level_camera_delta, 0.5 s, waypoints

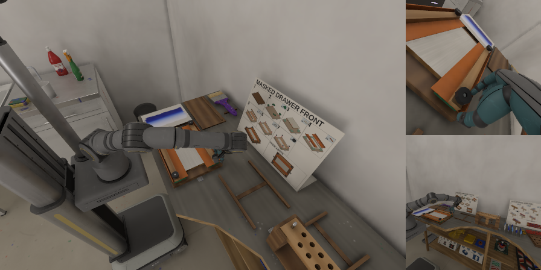R 36 640 504, 0 100 0, -42 0 91, 24, tips 13 14 104, 12 66 106, 5 36 62. Base. Camera 703, -4 71 71, 100 5 0

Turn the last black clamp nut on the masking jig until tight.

R509499491500500500499t500499500i499498500m500500500 B500500500
